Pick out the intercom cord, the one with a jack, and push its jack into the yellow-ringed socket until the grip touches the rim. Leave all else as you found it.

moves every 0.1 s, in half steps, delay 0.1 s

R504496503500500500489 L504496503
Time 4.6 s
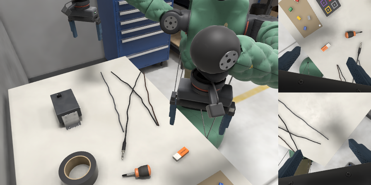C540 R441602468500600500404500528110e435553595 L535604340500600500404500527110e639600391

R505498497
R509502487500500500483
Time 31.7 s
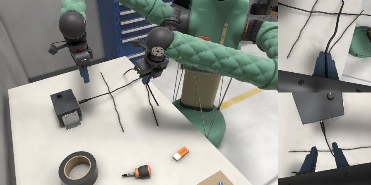C540 R444623420500600500452500588035e433547545 L504624415480593531584500554003e637604391

hold
hold
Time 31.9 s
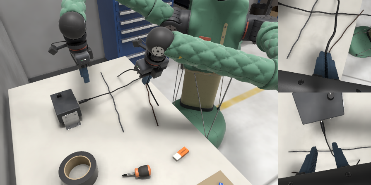C540 R444623420500600500452500588035e433547545 L504624415480593531584500554003e637604391

hold
hold
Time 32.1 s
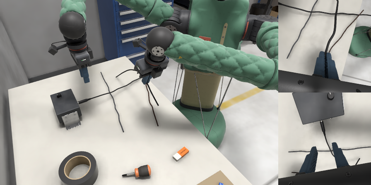C540 R444623420500600500452500588035e433547545 L504624415480593531584500554003e637604391

hold
hold
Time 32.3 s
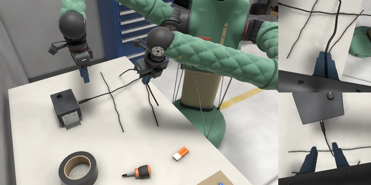C540 R444623420500600500452500588035e433547545 L504624415480593531584500554003e637604391

hold
L501506502499500498500
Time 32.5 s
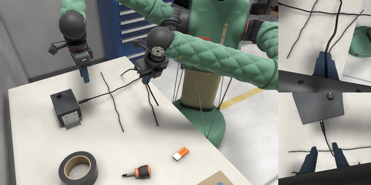C540 R444623420500600500452500588035e433547545 L504624415480593531584500554003e637604391

L501518502496500495500
L496540502489500492500
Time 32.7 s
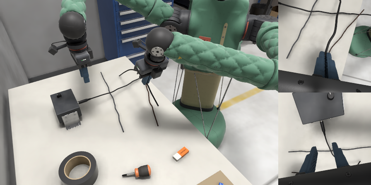C540 R444623420500600500452500588035e433547545 L503625415481593531584500554003e637604391

L495554503482500491500
L495564503478500486500e470498507
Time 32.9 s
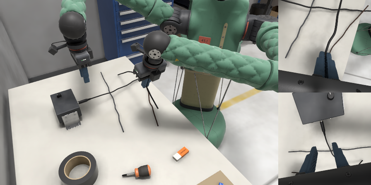C540 R444623420500600500452500588035e433547545 L503630415484595526584499554003e636605391

L495568503475500485500e465488510
L494570501474500483500
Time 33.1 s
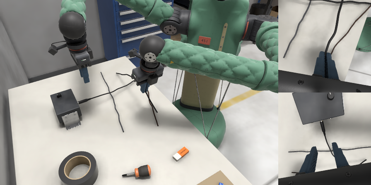C540 R444623420500600500452500588035e433547545 L502639415490598516584500554003e632603392

L497568499477500484500
L499564498481500487500
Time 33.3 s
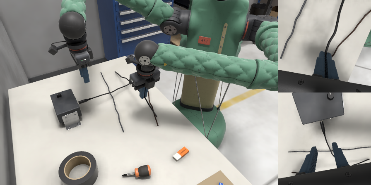C540 R444623420500600500452500588035e433547545 L501645415494599510584499554003e630602392

L502558499484500490500
L501548502490500494500
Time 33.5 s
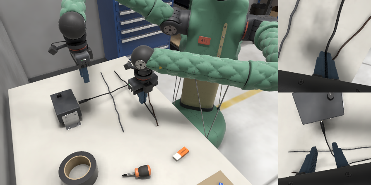C540 R444623420500600500452500588035e433547545 L501652415499600504584499554003e627602393

L501536502e484514503
L503524501498500501500e494514501
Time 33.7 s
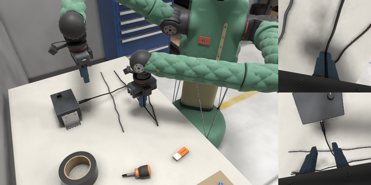C540 R444623420500600500452500588035e434547545 L501657415501600501584499554003e626603394

L503512501
hold
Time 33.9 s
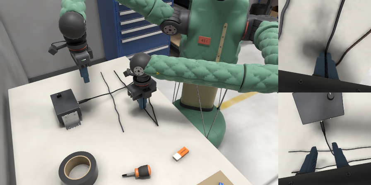C540 R444623420500600500452500588035e434547545 L501659414500600500584500554003e626604394

hold
hold
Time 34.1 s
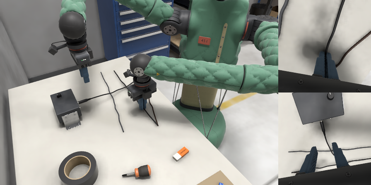C540 R444623420500600500452500588035e434547545 L501660415500600500584500554003e626605394

L504498503500500500519
hold
hold
L501496502
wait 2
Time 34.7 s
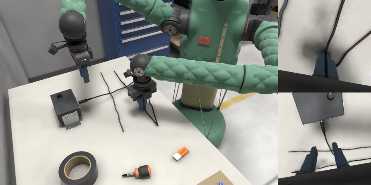C540 R444623420500600500452500588035e434547545 L501660415500600500584499554003e625605394

L503496501
hold
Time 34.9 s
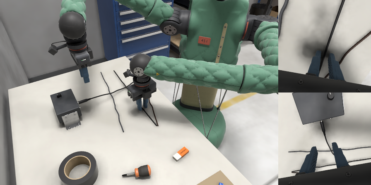C540 R444623420500600500452500588035e434547545 L501660415500600500584499554023e625605394

L503490501
L503482501
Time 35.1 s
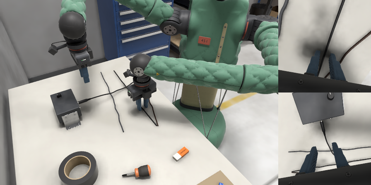C540 R444623420500600500452500588035e434547545 L501660415500600500584499554022e625605394

L503462501501500502500
L503438501
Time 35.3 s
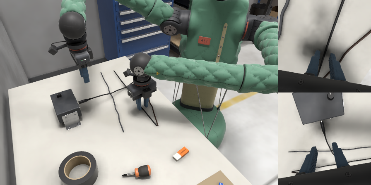C540 R444623420500600500452500588035e434547545 L501658415500600500584499554022e625604394

L504416498506500504508
L505402496513500509500e511480499
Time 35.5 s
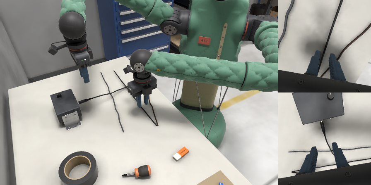C540 R444623420500600500452500588035e434547545 L501653415500600501584500554022e626602394

L508396489519500513521e516484497
L513396485519500513500
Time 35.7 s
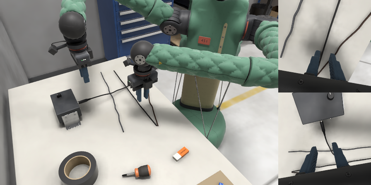C540 R444623420500600500452500588035e433546545 L501640414496600507584500554039e629597393

L515408484519500511513
L513420485516500510500
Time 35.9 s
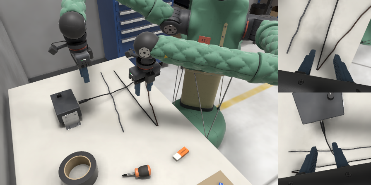C540 R444623420500600500452500588035e433546545 L502633413493599512584500554043e631597393

L509442491510500506514
L506460495506500504500
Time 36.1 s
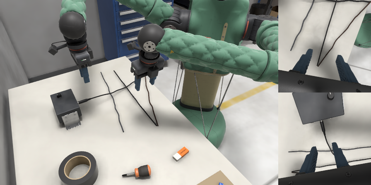C540 R444623420500600500452500588035e433546545 L503625411489598518584500554057e633597393

L505476497e496500502
Le492502502
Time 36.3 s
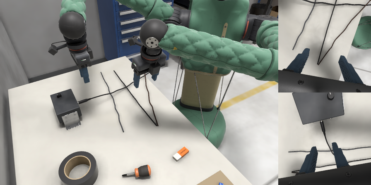C540 R444623420500600500452500588035e433546545 L503620410488597520584500554071e633596393

hold
hold
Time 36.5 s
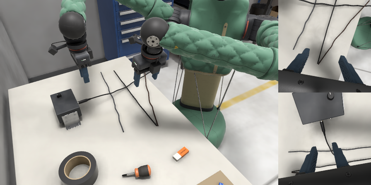C540 R444623420500600500452500588035e433546545 L504619410487597521584499554071e634595393

hold
hold
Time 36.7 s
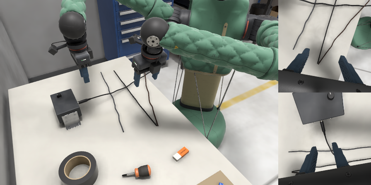C540 R444623420500600500452500588035e433546545 L504619410487597520584499554071e634595393

hold
hold
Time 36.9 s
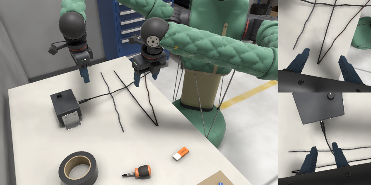C540 R444623420500600500452500588035e433546545 L504619410488597520584499554071e634595393

hold
hold
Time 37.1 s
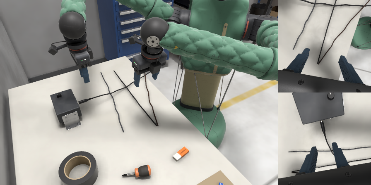C540 R444623420500600500452500588035e433546545 L504619410488597520584499554071e634595393

hold
hold
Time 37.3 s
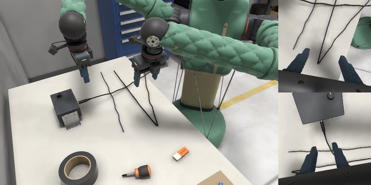C540 R444623420500600500452500588035e433546545 L504619410488597520584499554071e634595393

done
